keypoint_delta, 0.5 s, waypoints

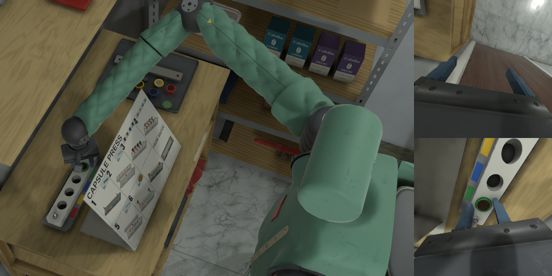R -261 1578 882, 0 100 0, -95 0 -32, 43. L -487 1426 485, 0 100 0, -27 0 -96, 110. Base. Camera 1635, 8 84 54, 100 -10 0

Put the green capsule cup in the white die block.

R500487501504500502495500500 L500500501 B500500501
